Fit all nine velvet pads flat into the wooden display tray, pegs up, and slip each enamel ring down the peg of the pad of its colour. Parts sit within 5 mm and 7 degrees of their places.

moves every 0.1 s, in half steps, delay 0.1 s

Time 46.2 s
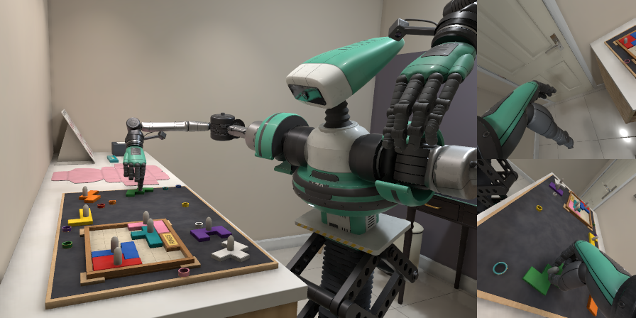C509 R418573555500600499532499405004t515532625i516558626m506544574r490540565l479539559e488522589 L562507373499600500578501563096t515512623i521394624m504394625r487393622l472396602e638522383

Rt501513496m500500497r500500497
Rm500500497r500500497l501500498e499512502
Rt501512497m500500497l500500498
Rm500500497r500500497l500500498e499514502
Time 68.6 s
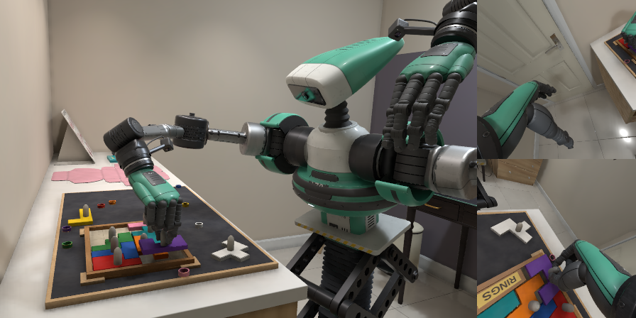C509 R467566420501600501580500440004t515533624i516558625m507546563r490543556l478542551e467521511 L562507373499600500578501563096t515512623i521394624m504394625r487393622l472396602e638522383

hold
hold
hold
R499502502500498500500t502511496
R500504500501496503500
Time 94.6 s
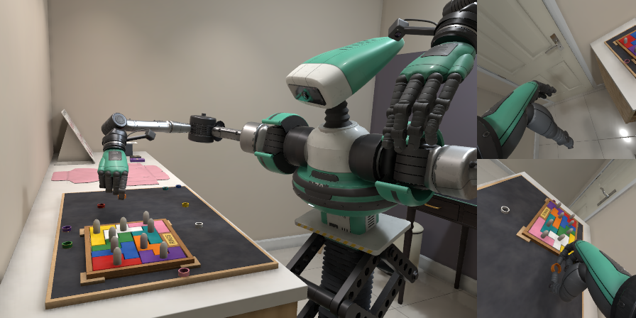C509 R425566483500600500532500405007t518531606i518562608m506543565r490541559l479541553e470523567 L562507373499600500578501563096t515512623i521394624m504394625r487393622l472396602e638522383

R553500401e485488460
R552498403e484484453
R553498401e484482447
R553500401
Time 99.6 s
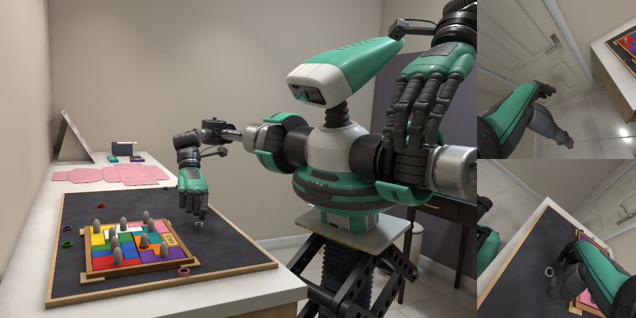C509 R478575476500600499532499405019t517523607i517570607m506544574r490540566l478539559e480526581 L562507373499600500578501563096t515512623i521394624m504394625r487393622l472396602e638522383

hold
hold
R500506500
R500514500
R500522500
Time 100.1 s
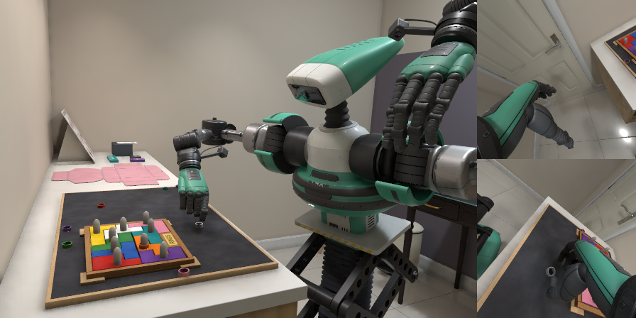C509 R478576477500600499532500405019t517523607i517570607m506544574r490540566l478539559e480527582 L562507373499600500578501563096t515512623i521394624m504394625r487393622l472396602e638522383

R500524500t500503499i500498500
R500520500t501505499i501495500
R500514500
R500506500t500503500i500495500
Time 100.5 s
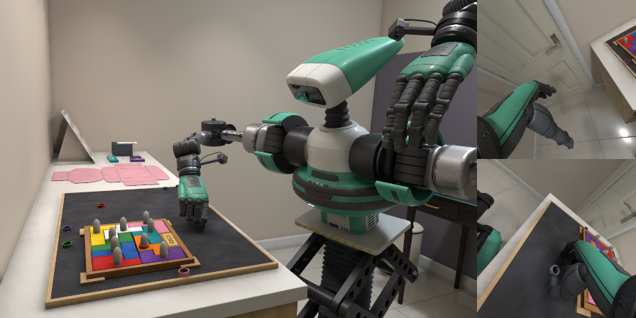C509 R478581477500600500532500405016t517525606i517569607m506544574r490540566l478539559e480527582 L562507373499600500578501563096t515512623i521394624m504394625r487393622l472396602e638522383

Ri500495500
Rt500501500
Rt500502500i500495500
Rt500504500i500495500
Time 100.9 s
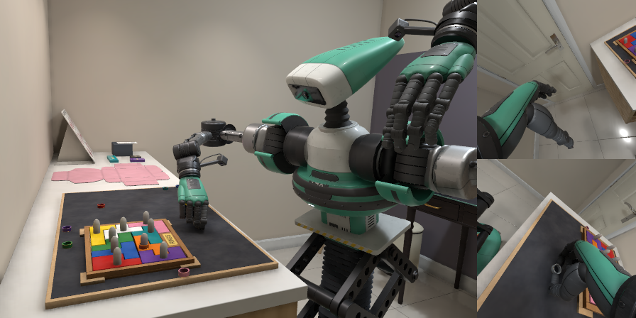C509 R478581477500600500532500405010t517528606i518563608m506543574r490540566l478539559e480527581 L562507373499600500578501563096t515512623i521394624m504394625r487393622l472396602e638522383

R500500500t500501500i500499500
R498498499t500503499i500498498m500500498r500500498l500501499
R491488496i501497497m500500497r500500497l501500497
R481472489t501504498i501495498m500500497l501501497
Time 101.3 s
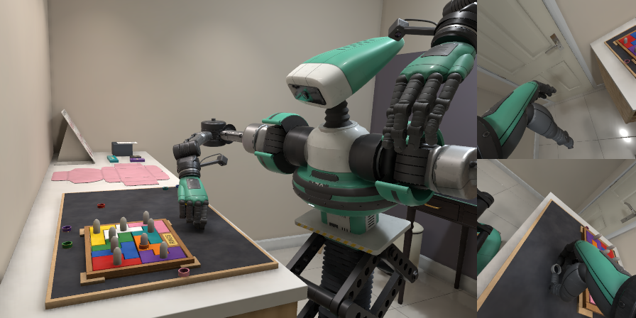C509 R478581477500600500532500405009t517529607i518562608m506544574r490540566l478539559e480527581 L562507373499600500578501563096t515512623i521394624m504394625r487393622l472396602e638522383

R462452481m500500497r500500497
R446438474t500503499m500500497r500500497l501501498
R432440465m500500497l500500498e469470456
R421454460m500500497r500500497l500500498e467468446
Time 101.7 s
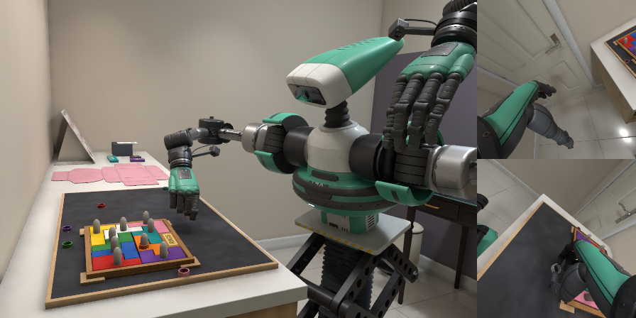C509 R471573473500600499532500405007t518530606i518562608m506544570r490540562l479540556e477525577 L562507373499600500578501563096t515512623i521394624m504394625r487393622l472396602e638522383

R414472457
R410490456m500500497r500501498l500501498
R408498455
R412500456
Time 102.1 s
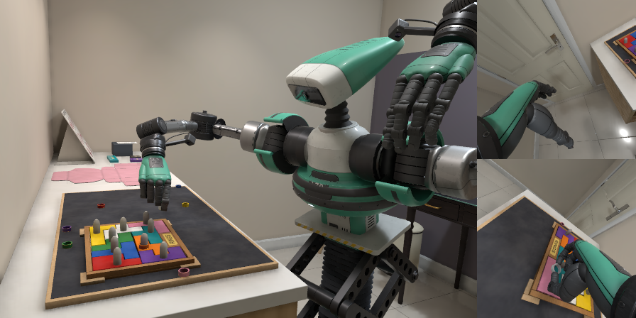C509 R454566464501600500532500405007t518530607i518562608m506544567r490540559l479540554e470520565 L562507373499600500578501563096t515512623i521394624m504394625r487393622l472396602e638522383

R423504461m500501499r500501499e478494436
R439506470e483496444
R460508482e491496465
R478510490e496498480
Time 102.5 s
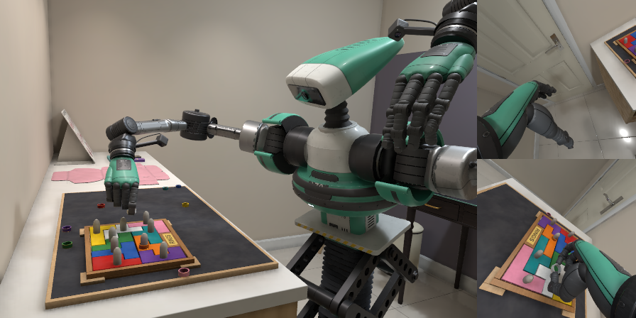C509 R438566456501600500532500405008t518530607i518562608m506544565r490542558l478541552e465519552 L562507372499600500578501563096t515512623i521394624m504394625r487393622l472396602e638522383

Re497504492
hold
hold
R500498500
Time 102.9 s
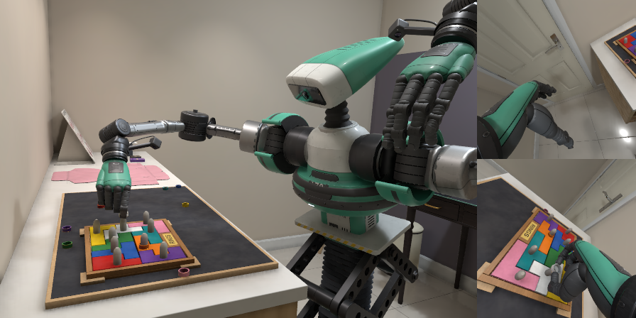C509 R435568455500600500532500405008t518530607i518562608m506545565r490542558l478541552e465519549 L562507373499600500578501563096t515512623i521394624m504394625r487393622l472396602e638522383

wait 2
R500502500
R497504501
R499512502
R500520500
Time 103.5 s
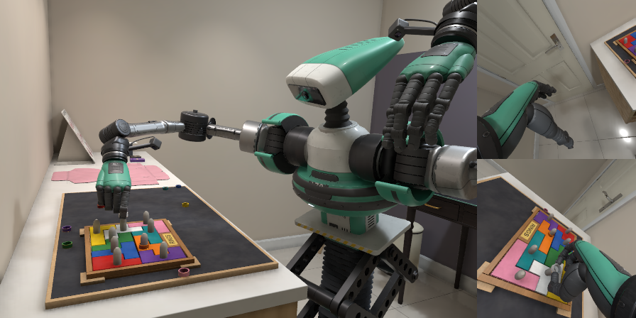C509 R434568455500600499532499405008t518530607i518562608m506545565r490542558l478541552e465519549 L562507373499600500578501563096t515512623i521394624m504394625r487393622l472396602e638522383

R500526500
R500526500
R500524500
R502522501
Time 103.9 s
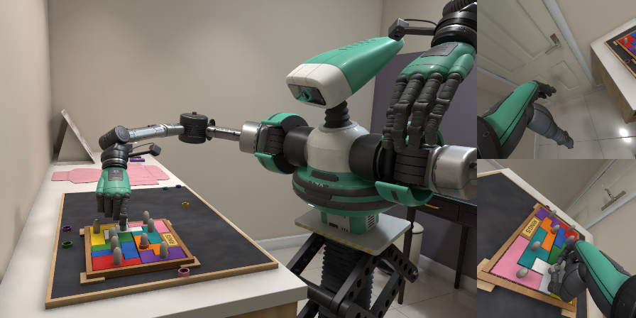C509 R434573455500600499532499405008t518530607i518562608m506545565r490542558l478541552e464521549 L562507373499600500578501563096t515512623i521394624m504394625r487393622l472396602e638522383

R501516503
R499510502
hold
hold
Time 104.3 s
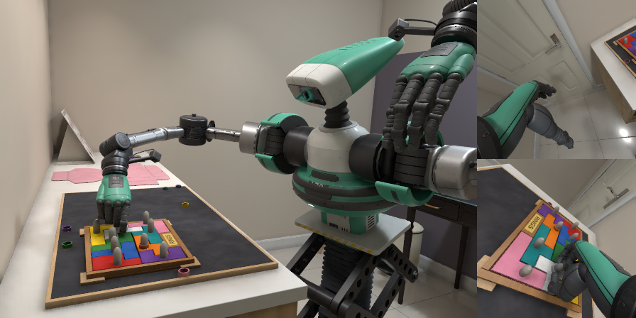C509 R434577455500600499532499405008t518530607i518562608m506545564r490542558l478541552e464523549 L562507373499600500578501563096t515512623i521394624m504394625r487393622l472396602e638522383

hold
Rt499501499i500497499
Rt499500500i500499500
Rt500499500i500501500
R500498500t500498500i500502500
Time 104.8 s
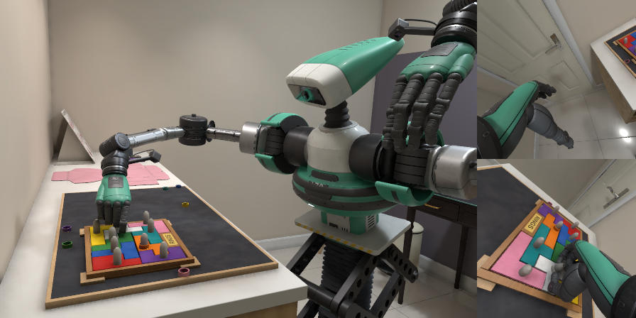C509 R434577455500600499532499405008t518530607i518562609m506545564r490542558l478541552e464523549 L562507373499600500578501563096t515512623i521394624m504394625r487393622l472396602e638522383

R500484500t500497500i500502499
R500466500t500496501i500503500
R500450504t499494500i499507500m500499504r500500502l500500502e503478503
R501446513500502500500i499506500m500500506
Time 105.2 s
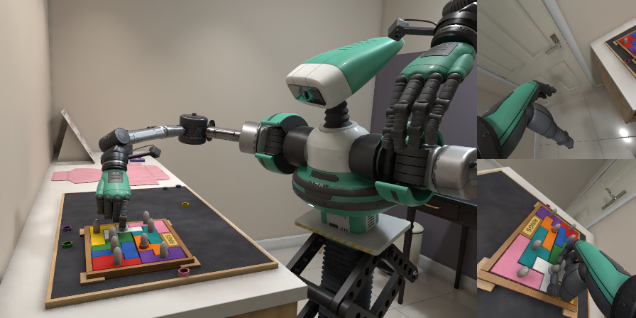C509 R434572455500600499532499405014t518526607i518565608m506545565r490542558l478541552e464522549 L562507373499600500578501563096t515512623i521394624m504394625r487393622l472396602e638522383

R502460536500504500500t499498499m500499507r500499506l500498505
R503482563501508498500m500500506
R503496591501512498500r500499505l501499504
R502498608500514500500r500500502
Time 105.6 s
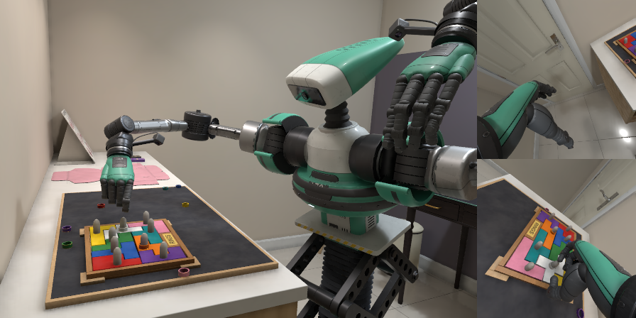C509 R435566464500600500528499404019t517523606i517571608m506544573r490541564l478539557e467519556 L562507372499600500578501563096t515512623i521394624m504394625r487393622l472396602e638522382

R503498615500514500500m500500501r500500502l501500502
R504500618500514500500l500500501
R504500618501514498500
R502500617501514498500
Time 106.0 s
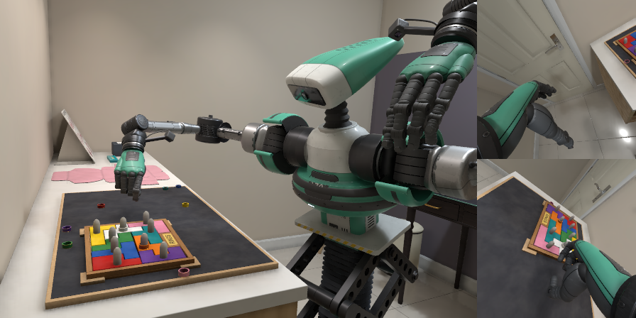C509 R435566488500600499517499402019t517523606i517571608m506544574r490541566l479539559e476524576 L562507373499600500578501563096t515512623i521394624m504394625r487393622l472396602e638522382

R502500617503516499500
R502500619503516499500
R502500617501514498500e568530550
R502500617500514500500e566534545 Le504496502
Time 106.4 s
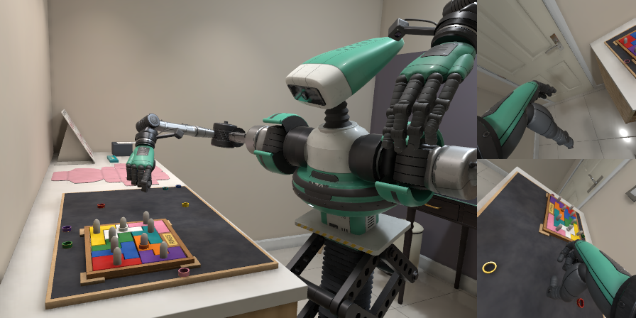C509 R435566512500600499506499400019t517523606i517571608m506544574r490541566l479539559e490530591 L562507373499600500578501563096t515512623i521394624m504394625r487393622l472396602e638522382

R502500617500514500500e564532537
R502498619503514499500e558530528
R502500619503514499500e555524524
R502500617501516498500e552518521
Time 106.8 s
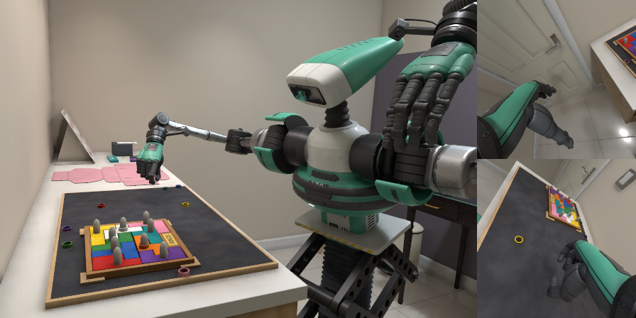C509 R436566537500600499496499400019t517523606i517571608m506544574r490541566l479539559e503537599 L562507373499600500578501563096t515512623i521394624m504394625r487393622l472396602e638521383

R502504617501516498500e548520515
R501506615502514501500
R502522604502512501500
R502542589503510499500
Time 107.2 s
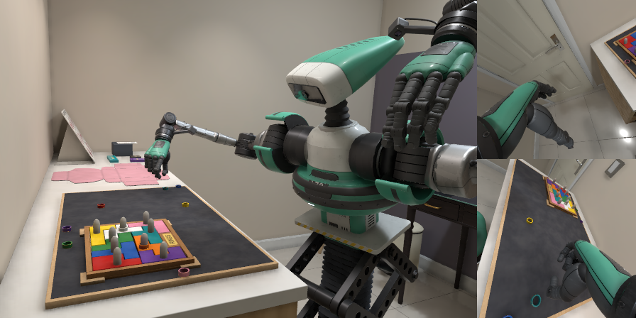C509 R436567561499600499485499401019t517523606i517571608m506544574r490541566l479539559e514541603 L562507373499600500578501563096t515512623i521394624m504394625r487393622l472396602e639521383

R500542559501508498500
R499532532
R501518513
hold
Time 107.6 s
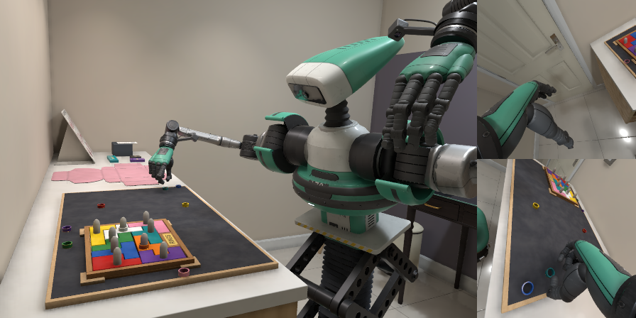C509 R436575572500600499480499402019t517523606i517571608m506544574r490541566l479539559e518542604 L562507373499600500578501563096t515512623i521394624m504394625r487393622l472396602e639521383

hold
hold
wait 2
R500504500
R500512500
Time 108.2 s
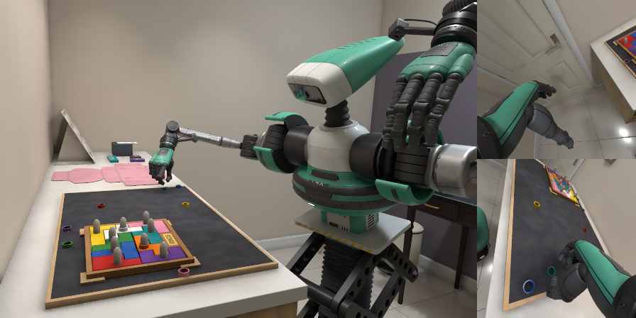C509 R437576572500600499481499402019t517523606i517571608m506544574r490541566l479539559e519542604 L562507373499600500578501563096t515512623i521394624m504394625r487393622l472396602e639521383

R500522500
R500526500t501503500i501497500
R500522500t501505500i501495500
R500514500i501495500
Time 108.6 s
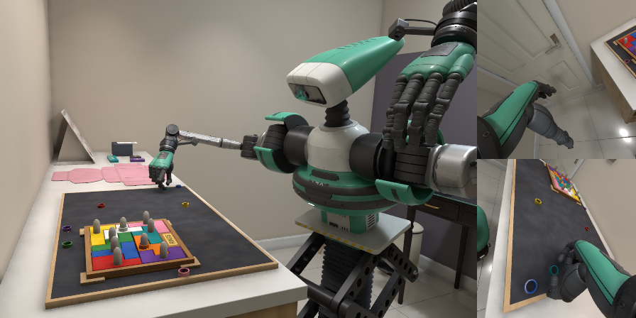C509 R436579572500600499480499402018t517524606i517570608m506544574r490541566l479539559e519543604 L562507373499600500578501563096t515512623i521394624m504394625r487393622l472396602e639521383

R500506500i500495500
Ri500495500
Rt500501500i500495500
Rt500502500i501494500
